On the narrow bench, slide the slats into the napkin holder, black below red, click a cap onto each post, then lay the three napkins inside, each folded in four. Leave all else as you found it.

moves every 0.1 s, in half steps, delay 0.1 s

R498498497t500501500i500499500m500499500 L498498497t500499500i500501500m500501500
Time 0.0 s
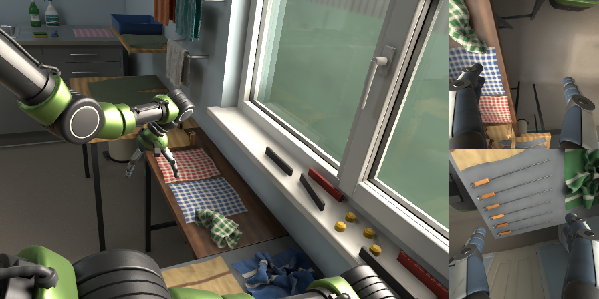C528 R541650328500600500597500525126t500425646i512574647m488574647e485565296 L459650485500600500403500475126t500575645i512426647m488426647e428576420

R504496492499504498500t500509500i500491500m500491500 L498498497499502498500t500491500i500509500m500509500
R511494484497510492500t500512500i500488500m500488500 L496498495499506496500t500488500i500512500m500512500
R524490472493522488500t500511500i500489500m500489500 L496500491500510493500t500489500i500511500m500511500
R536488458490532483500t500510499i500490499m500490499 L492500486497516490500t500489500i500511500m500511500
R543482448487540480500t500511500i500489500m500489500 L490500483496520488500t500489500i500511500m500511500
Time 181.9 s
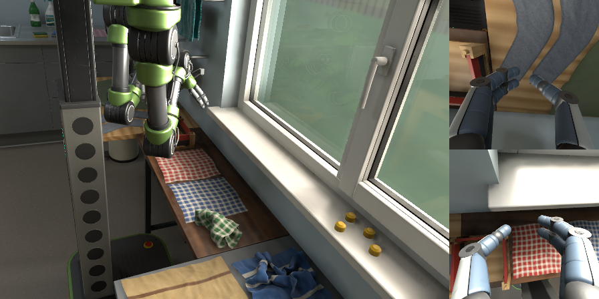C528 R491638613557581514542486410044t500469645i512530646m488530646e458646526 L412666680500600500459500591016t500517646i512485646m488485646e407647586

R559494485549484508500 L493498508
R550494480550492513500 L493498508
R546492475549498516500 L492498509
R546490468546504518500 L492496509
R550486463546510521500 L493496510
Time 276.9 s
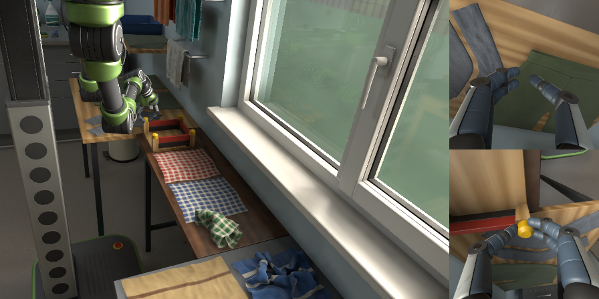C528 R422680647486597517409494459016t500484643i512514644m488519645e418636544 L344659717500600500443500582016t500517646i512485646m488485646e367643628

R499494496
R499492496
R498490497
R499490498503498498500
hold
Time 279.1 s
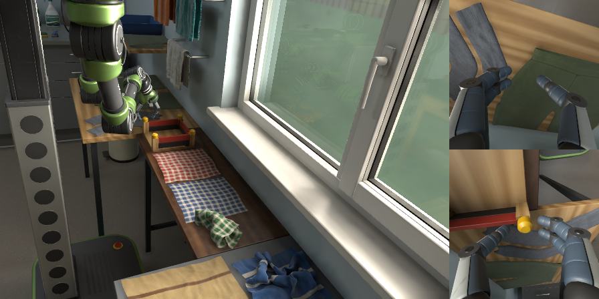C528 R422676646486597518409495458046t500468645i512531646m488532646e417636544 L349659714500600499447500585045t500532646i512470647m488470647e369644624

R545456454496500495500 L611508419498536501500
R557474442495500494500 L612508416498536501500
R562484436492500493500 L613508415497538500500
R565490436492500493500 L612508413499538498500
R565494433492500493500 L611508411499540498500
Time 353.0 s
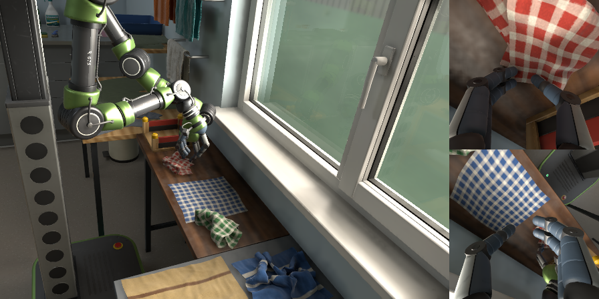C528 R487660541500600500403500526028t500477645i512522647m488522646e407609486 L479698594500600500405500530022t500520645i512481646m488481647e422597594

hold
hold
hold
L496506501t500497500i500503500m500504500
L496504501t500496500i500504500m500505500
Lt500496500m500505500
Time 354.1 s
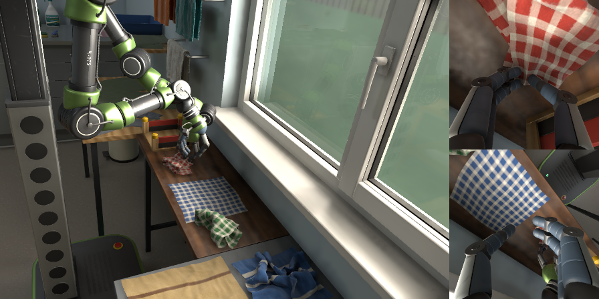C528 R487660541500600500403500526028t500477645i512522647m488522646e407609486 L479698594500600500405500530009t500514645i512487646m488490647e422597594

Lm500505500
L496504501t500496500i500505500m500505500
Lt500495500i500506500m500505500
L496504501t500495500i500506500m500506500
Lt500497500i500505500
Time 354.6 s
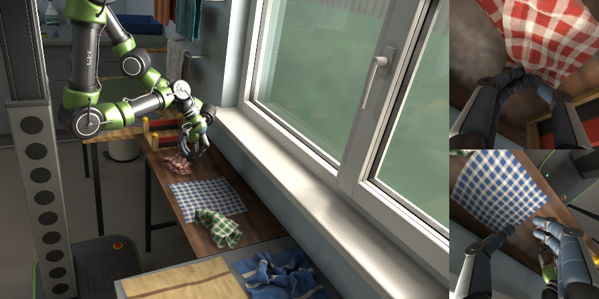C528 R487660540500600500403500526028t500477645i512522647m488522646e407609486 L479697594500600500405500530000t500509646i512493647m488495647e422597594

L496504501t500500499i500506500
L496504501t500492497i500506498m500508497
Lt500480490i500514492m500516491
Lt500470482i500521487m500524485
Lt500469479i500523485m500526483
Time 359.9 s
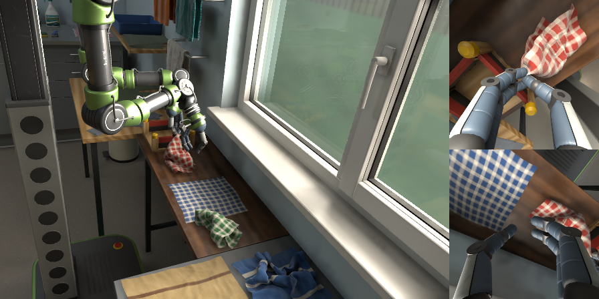C528 R486667561500600500414500551023t500479645i512520647m488519646e420611499 L463673605510599496468499405000t500505644i512497646m488500646e380610600

R497520542500518500500 L485500504470460503500
R497520542502518499500 L484500505468460501500
R497520542502518499500 L484500505468460501500
R497522542500518500500 L485500504469462498500
R497524542500518500500 L484500502468462497500
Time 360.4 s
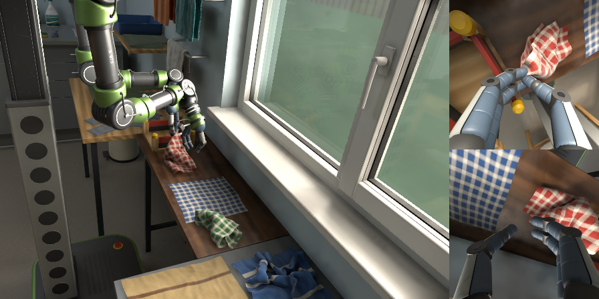C528 R485671569500600500421500561023t500479645i512520647m488519646e425610507 L460673605512597478495478403000t500505643i512497646m488500646e377611600

R496524541500518500500 L484502502468462497500
R496524541500516500500 L484502502466462495500
R497524540501516502500 L484502502467462492500
R497526540501516502500 L484502502467464492500
R498526537500516500500 L484502502468466491500
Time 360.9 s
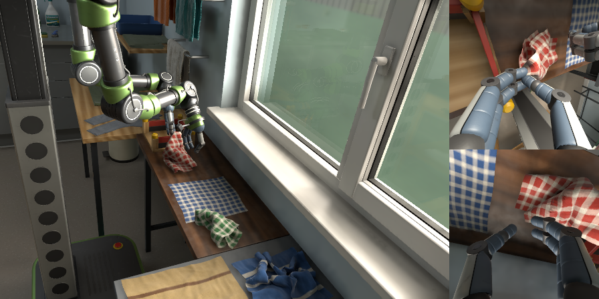C528 R485676578500600499428501570023t500479645i512520647m488519646e430608516 L458673606522589461518457412000t500504643i512497646m488500646e372611597

R497524532502516499500 L486502501471470492500
R496520525502512499500 L488502501478474491500
R497514520502510499500 L490502500482480493500
R498508511 L493500498489486496500
hold
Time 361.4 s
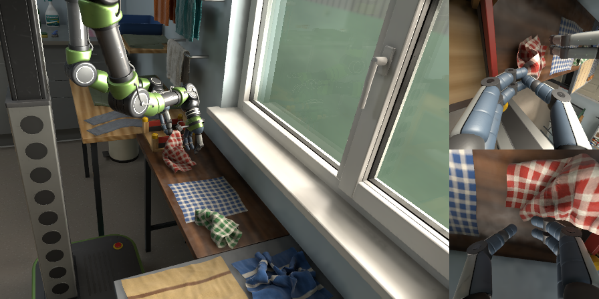C528 R485681584500600500435500576023t500479645i512520647m488519646e433606523 L456673606536580451531441426000t500504643i512497646m488500646e368611594

L499498498
hold
hold
R499502498500492500500t500502500i500499500m500499500
R499504498500484500500t500508497i500494498m500494498
R499508498500472500500t500503499i500498499m500498499
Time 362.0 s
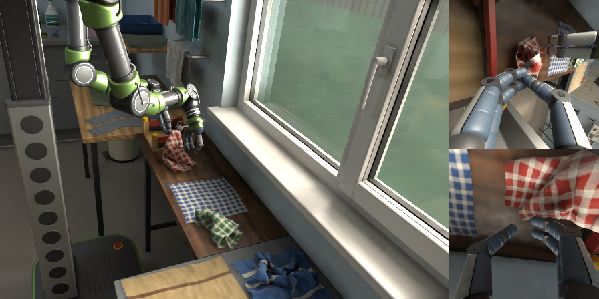C528 R485681585500600500436500577023t500480645i512520647m488519646e433606524 L456673606538578450533438429000t500504643i512497646m488500646e367611593

R499510498500464500500t500509497i500493498m500493498
R499512498500456500500t500499501i500500501m500501501
R500514500500454500500t500505498i500495499m500496499
R500514500500452500500t500495503i500503502m500503502
R500516500501452502500t500496502
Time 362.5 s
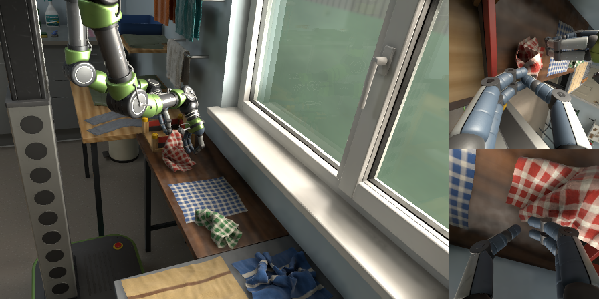C528 R485684585500600500420500560011t500486643i512515646m488515645e432607521 L456673606538578450533438428000t500504643i512497646m488500646e367611593

R499516498501452502500t500495502i500503501
R499518498500452500500
R496522498500452500500
R497526500502452499500
R496532501502454499500
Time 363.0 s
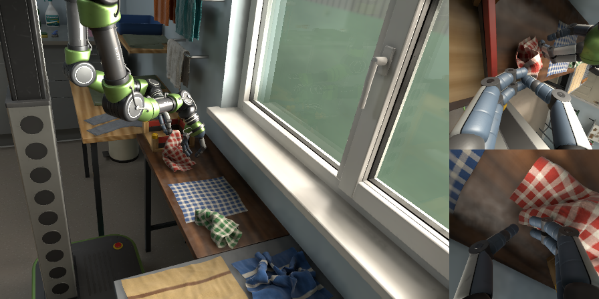C528 R485687585499600499405500531018t500482645i512517646m488517647e430608517 L456673606538578450533438428000t500504643i512497646m488500646e367611593

R494534499502460499500
R493534500500466500500
R494528502500474500500
R496518501
R497510500502492499500
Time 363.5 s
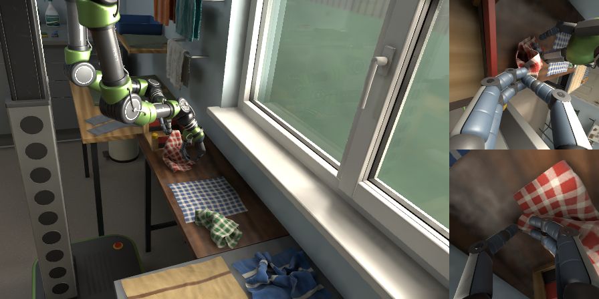C528 R484694586500600499400500504018t500482645i512517646m488517647e428609515 L456673606538578450533438428000t500504643i512497646m488500646e367611593

hold
hold
R499498498
hold
hold
hold
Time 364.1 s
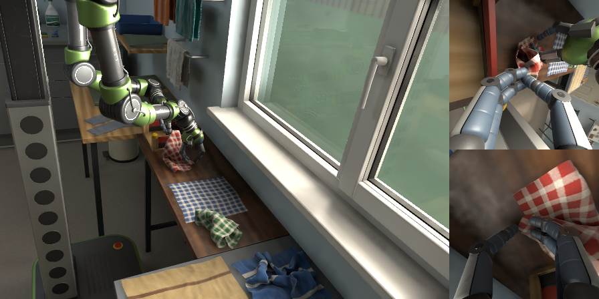C528 R484695586500600500400500501018t500482645i512517646m488517647e428609514 L456673606538578450533438428000t500504643i512497646m488500646e367611593

R499502498
R496508498
R496516498
R496518498
R496518498
R497514500
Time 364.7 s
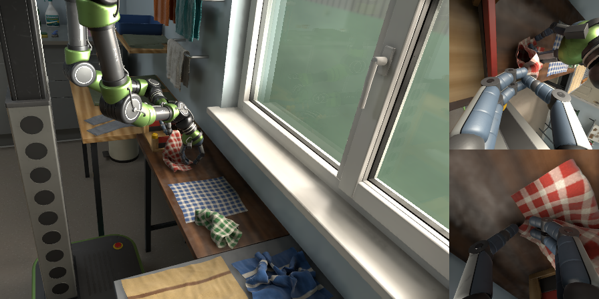C528 R483697586500600500400500501018t500482645i512517646m488517647e428609515 L456673606538578450533438428000t500504643i512497646m488500646e367611593

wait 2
Ri500502501
hold
Ri500503502
Rm500502501
Ri500503502
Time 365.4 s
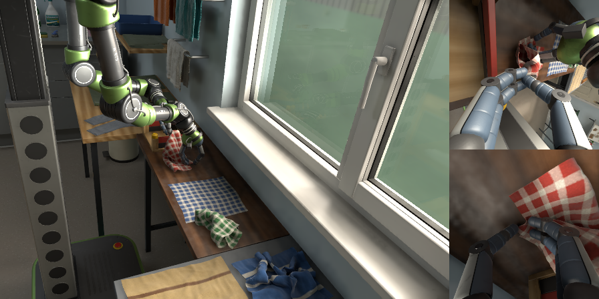C528 R483698586500600500400500500017t500482645i512516646m488516646e429609515 L455673606538578451533438428000t500504643i512497646m488500646e367611593

Rt500505500i500498501m500497501
R498506497i500497501
R498504497t500505500
R499502496t500505500i500497501m500496501
Rt500505500i500497501m500496501
Rt500505500i500496500m500496500
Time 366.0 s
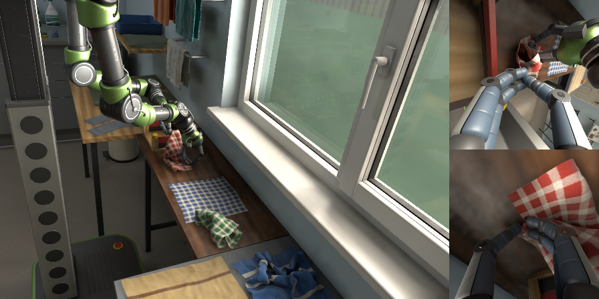C528 R483697586500600500400500500006t500488645i512512646m488512646e429609515 L455673606538578450533438428000t500504643i512497646m488500646e367611593

R499502496t500505500i500496500m500495500
Rt500505500i500496500m500495500
Rt500505500i500496500m500496500
Rt500506500i500496500m500495500
Rt500502499i500495500m500494500
Ri500494500m500499500
Ri500493499 L499500498
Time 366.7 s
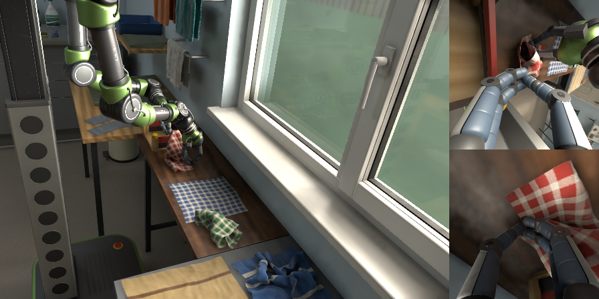C528 R483697586500600500400500500000t500493647i512507647m488508648e428609515 L455673606538578450533438428000t500504643i512497646m488500646e367611593

Rt500507497i500496498m500495498
Rt500519490i500488493m500485493
R499502496t500529482i500480488m500476488
Rt500533478i500476486m500473485
hold
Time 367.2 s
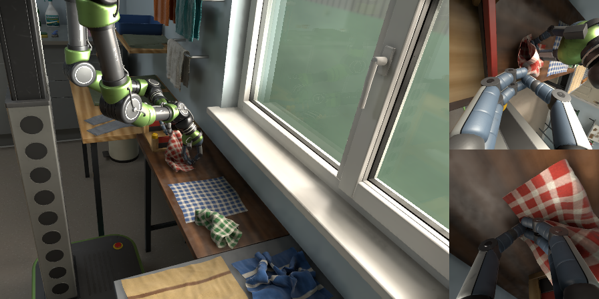C528 R483697586500600500400500500000t500494645i512504646m488505647e428609515 L456673606538578450533438428000t500504643i512497646m488500646e367611593

R499502498
Rt500530479
hold
R499504498
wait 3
R498496494 L499496498504504502500
R498488491500502500500 L500492497509510506500
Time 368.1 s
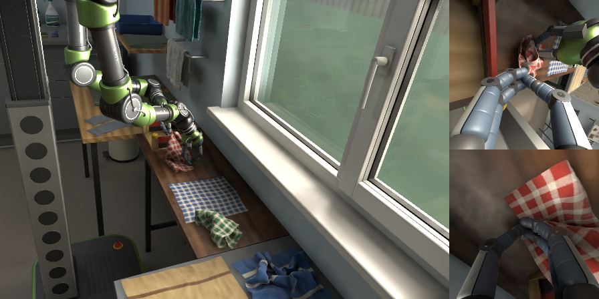C528 R483697586500600500400500500000t500496645i512503646m488505647e428609515 L455673606538578451533438428000t500504643i512497646m488500646e367611593

R499476486502504499500 L500486497517516510500
R500464483502506499500 L502480496523522510500
R497456480503508498500 L501478494528526511500
R499454478502508496500 L501476494528528511500
R498454477502508496500 L500476493531528512500
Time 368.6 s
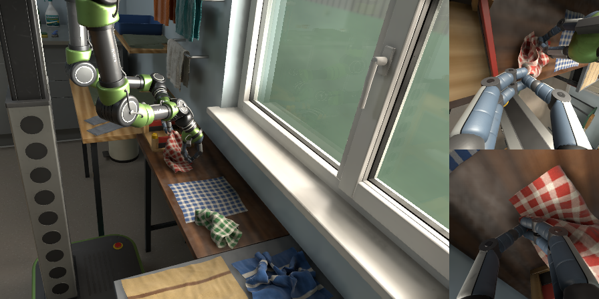C528 R483692583501600501400501504000t500496644i512503646m488504646e427610511 L455671606527586457526450417000t500505643i512497646m488499646e368611594

R498454477502508496500 L500476493531528512500
R498454477505508496500 L500476493532530509500
R495454476505508496500 L500476493532530509500
R494454475505508496500 L498476491530530507500
R494456475503508498500 L497476490532528506500
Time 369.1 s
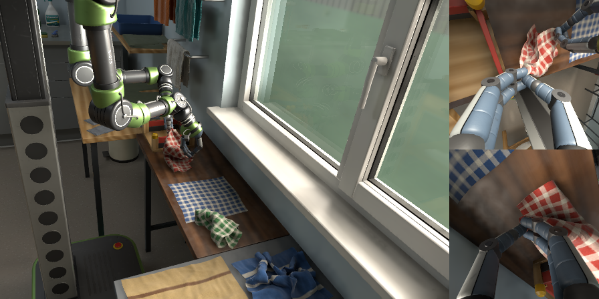C528 R483683579504600503400503509000t500496644i512503646m488504646e423610505 L455667605514595472512471405000t500505643i512498646m488499646e370611596

R494456475503508498500 L497476490534528505500
R494456475505508496500 L496476491532528503500
R491456474505508496500 L496476491532528503500
R491456474505510496500 L494476489533528500500
R491456474505510496500t500529480 L494476489533528500500
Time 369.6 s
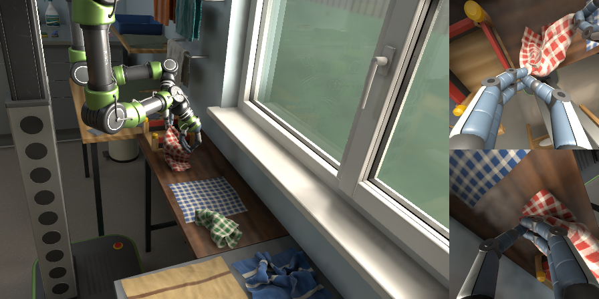C528 R482675574506600506401505515000t500496644i512503646m488504646e420611499 L455662604507599492494493400000t500505644i512498646m488499646e370611597

R490458473505508496500 L493476488534528499500
R490458473505508496500 L492476489533528498500
R488458471505508496500 L490476487535528496500
R487458472506508495500 L490476487534528495500
R487460472506508495500 L490474487532528493500
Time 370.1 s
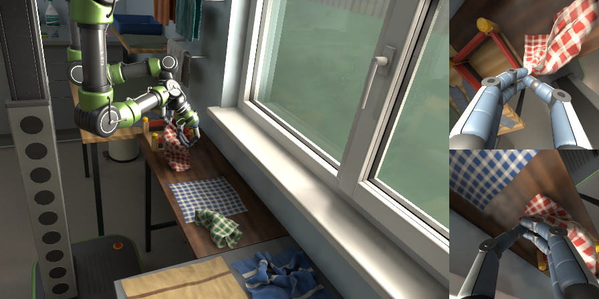C528 R480666569509599509402507521000t500496644i512503646m488504646e417611493 L454658602509599514475516404000t500505644i512498646m488499646e369611597

R485460474506508495500 L490474487531528492500
R484460472505508496500 L488474487531528492500
R484460472505508496500 L488476487530528490500
R483460470506508498500 L486476488532528489500
R481462472506508498500 L485476486529530488500
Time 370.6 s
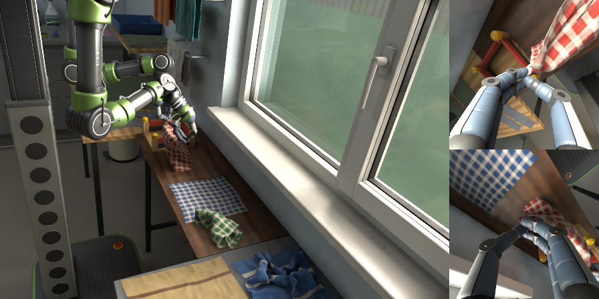C528 R478659564512598513404509526000t500496644i512503646m488504646e413610486 L452653600519593532459537416000t500505644i512499645m488499647e365610598

R481462472506508498500 L485476486528530487500
R480462473506506498500 L485474486526532485500
R478462471506506498500 L483474488524534485500
R478462471506506498500 L482476489522534483500
R477464470506506498500 L482476489520534483500
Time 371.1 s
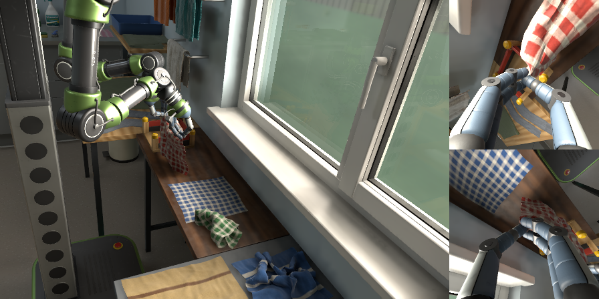C528 R474651558514598516405508531000t500496644i512503646m488504646e410609480 L450648598535583542448555435000t500505644i512499645m488499647e357610600

R476464471506506498500 L480476487520534483500
R474466472506506498500 L480476487517536482500
R474466472506506498500 L480476487517538482500
R474468472506504498500 L480476487514538482500
R475470474506504498500 L482478489512536483500
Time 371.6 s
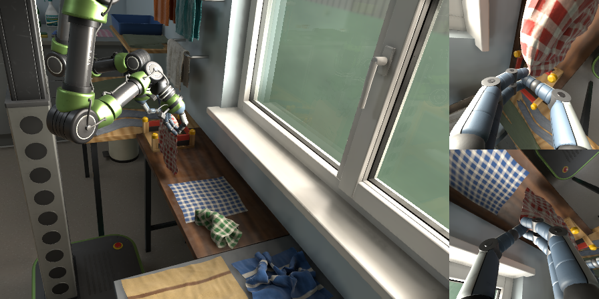C528 R470644553516597520407508535000t500496644i512503646m488504646e407607473 L447643596555573541442568456000t500505644i512499645m488498647e347607606

R476472475 L483480490509532486500
R480478480504504499500 L485484494508528487500
R485482484 L488488494504522489500
L492492496
R495494494
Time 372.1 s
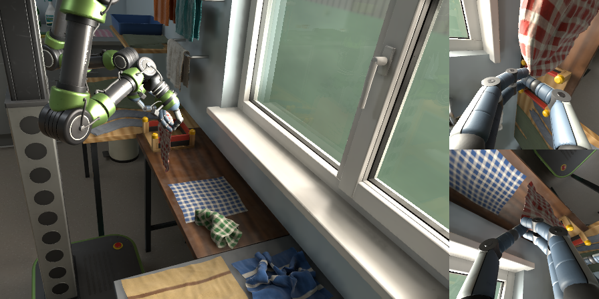C528 R466639549517596523408508537000t500496644i512503646m488504646e405604466 L444639594569565533441576472000t500505644i512499645m488498647e338603612

L497498500502502499500i500520488
hold
hold
hold
hold
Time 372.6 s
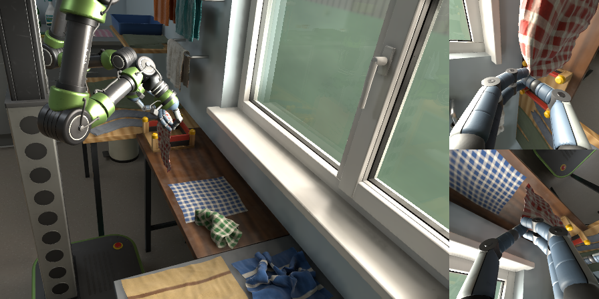C528 R465639548517596523408508538000t500496644i512503646m488504646e405604465 L444639594570564532442577473000t500505644i512499645m488498647e336602613

hold
hold
hold
hold
hold
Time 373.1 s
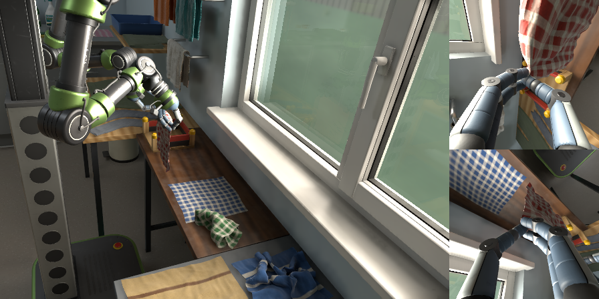C528 R465639548517596523408508538000t500496644i512503646m488504646e405604465 L444639594570564532442577473000t500505644i512499645m488498647e336602613

hold
hold
hold
hold
hold
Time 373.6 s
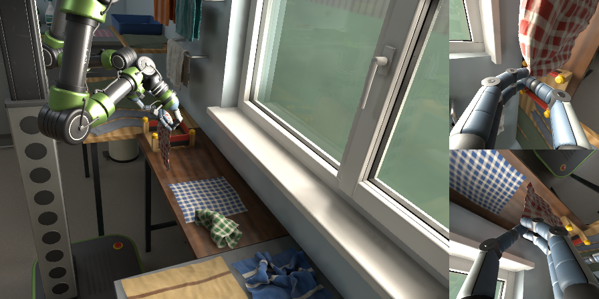C528 R465639548517596523408508538000t500496644i512503646m488504646e405604465 L444639594570564532442577473000t500505644i512499645m488498647e336602613

hold
hold
hold
R504508502 L505508504
R509518506 L512516506
R518530511502500499500 L521530512
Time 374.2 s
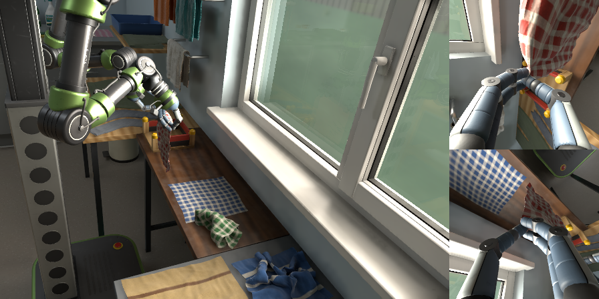C528 R466639548517596523408508538000t500496644i512503646m488504646e405604465 L444639594570564532442577473000t500505644i512499645m488498647e336602612

R526538515 L531538514
R533544518 L536542518500500503500
R537546520500500497500 L542544519
R540544520502500496500 L543544520498500504500
R543542520 L544542522
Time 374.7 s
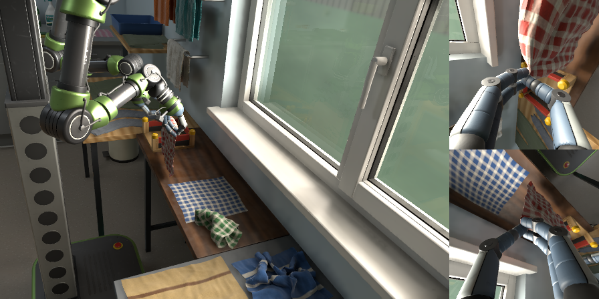C528 R471646551518596523408508538000t500496644i512503646m488504646e405605470 L450646597569565532441576473000t500505644i512499645m488498647e339604608

R543540520502500496500 L544540522498500504500
R544538522502500496500 L546538521
R546538521504500495500 L547538520498502504500
R546536521504502495500 L548538521498502504500
R547536520 L548536521
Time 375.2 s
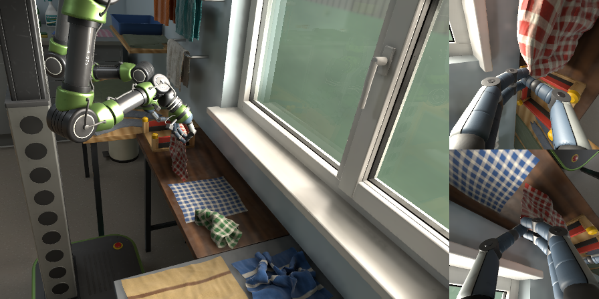C528 R479655556520595524408510538000t500496644i512503646m488504646e406607476 L459655601568567531439574472000t500505644i512499645m488498647e347607602

R546534521501502494500 L547536522498500504500
R547536520 L547536522
R546534521501500494500 L547536522500500503500
R546534521502500496500 L548536521500500503500
R546534521502500496500 L546536521500500503500
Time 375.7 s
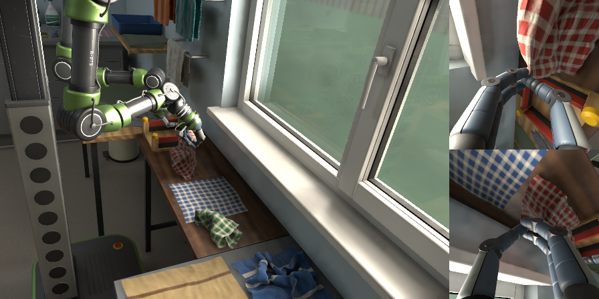C528 R489662560523594525408512538000t500497644i512503646m488504646e409609483 L469662605566569530437573471000t500505644i512499645m488498647e357609599

R544532519 L544534519498500504500
R540528517502500496500 L540530520
R534524515 L534524515
R524518512 L524518512
L515510506
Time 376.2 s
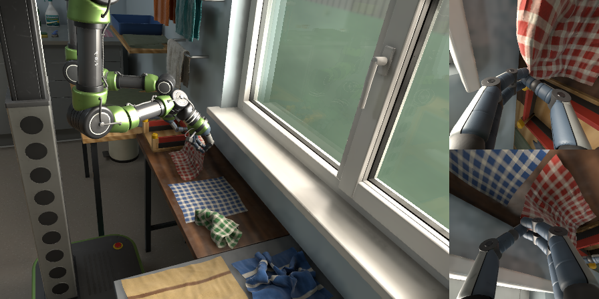C528 R497668564525593526409513538000t500497644i512503646m488504646e413610490 L477669609565570530436571471000t500505644i512499645m488498647e367611598

R505504504
hold
hold
hold
R500508500502502499500 L500508500501500502500
R500518500 L501516502504500502500
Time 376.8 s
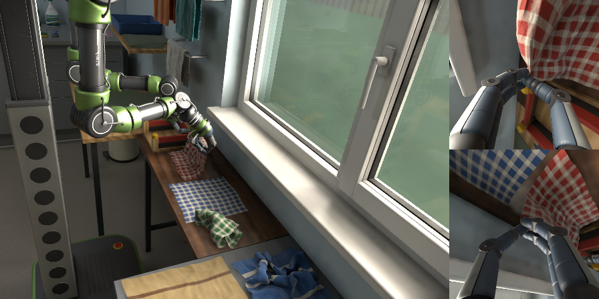C528 R499670565525593526409514538000t500497644i512503646m488504646e414610492 L479670610564571530436571471000t500505644i512499645m488498647e369611598

R501532502502502496500 L505530504506500505500
R500542503 L506540505509500506500
R496548501502500493500 L502546503512500506500
R492552499 L496550501512500506500
R481548494502502493500 L488546497512500506500
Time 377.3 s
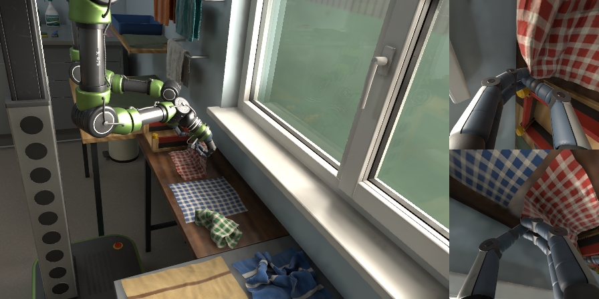C528 R500676566527592527409515540000t500497644i512503646m488504646e415611492 L480676611562571533434570473000t500505644i512499645m488498647e372611598

R473544490502502493500 L478542494512500509500
R463538488 L469536488510500510500
R458534484502500496500 L462532486507500510500
R456532481502500496500 L458530484506500508500
R456528481 L457528482503500508500
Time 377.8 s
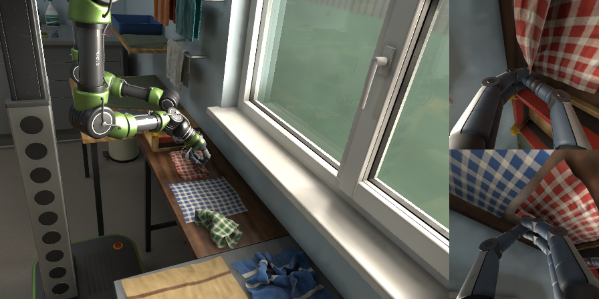C528 R495685564531591528410518540000t500497644i512503646m488504646e413610489 L477684610558572538430568478000t500505644i512499645m488498647e373611598

R453528480 L457526482503500508500
R454528482500500497500 L457526482500500507500
R457528482 L458524484500500507500
R461524484502500499500 L462522486499498506500
R468518487502500499500 L469518486
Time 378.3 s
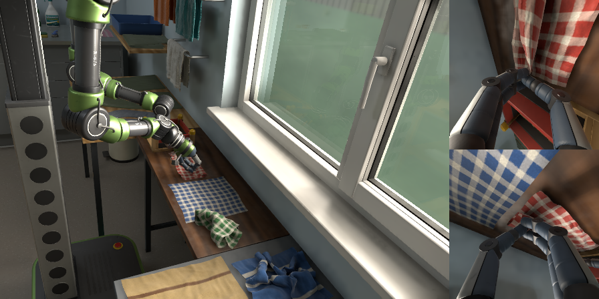C528 R486691560533590528411520540000t500497644i512503646m488504646e411609484 L468690607555574539427565479000t500505644i512499645m488498647e369611598

R474514489 L474514489498500504500
R484510492
L490504497
L496502498500500500500
L497500500
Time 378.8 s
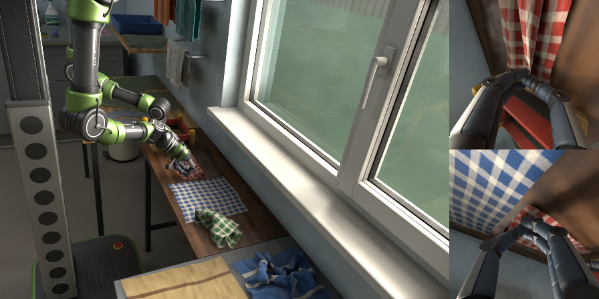C528 R482693558533590529411520541000t500497644i512503646m488504646e411609482 L464693605553576539425563478000t500505644i512499645m488498647e367611599

hold
hold
R500498500502502499500 L500500500
R501500502
R505500504502502496500 L501500502
R509502506502500496500 L501502502
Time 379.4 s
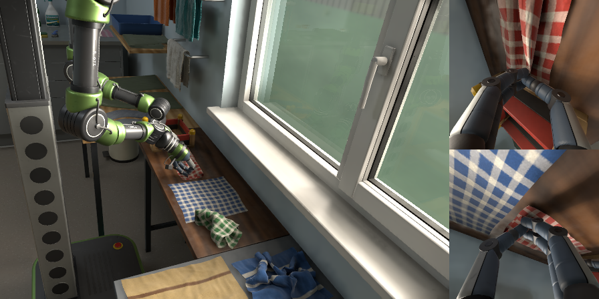C528 R482694558533590529411520541000t500497644i512503646m488504646e411609482 L464693605553576539426563478000t500505644i512499645m488498647e367611599

R512500506502500496500 L501502502
R511500504502500496500 L501502502
R508500504 L501500502502500499500
R506502501500500497500 L501500502
R503500500 L500500500
